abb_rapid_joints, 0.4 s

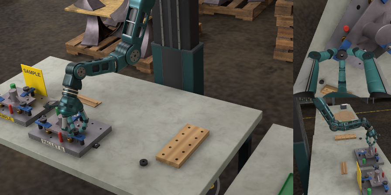R joints 12 19 84 12 -65 162, 549 -79 87, 0 1 -100, -100 -8 0, 28, tips 0 -23 153, 20 11 152, -18 11 152. Torso joints 820. Base. Camera 1514 1020 1080, -68 -51 -52, -56 82 -8
MoveAbsJ [12.2,19.2,83.7,12.2,-65.0,162.2], vmax, fine, tool0;
g_MoveTo 28.4;
Set_thumb [0.0,-23.5,153.0];
Set_index [19.7,11.4,152.5];
Set_middle [-18.4,10.6,152.3];
Set_torso [820.0];
Set_base [0.0,0.0,0.0];

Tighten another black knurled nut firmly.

MoveAbsJ [16.9,24.5,75.1,34.4,-79.5,119.5], vmax, fine, tool0;
g_MoveTo 36.2;
Set_thumb [0.0,-27.5,152.6];
Set_index [23.2,13.5,152.2];
Set_middle [-21.3,12.3,152.2];
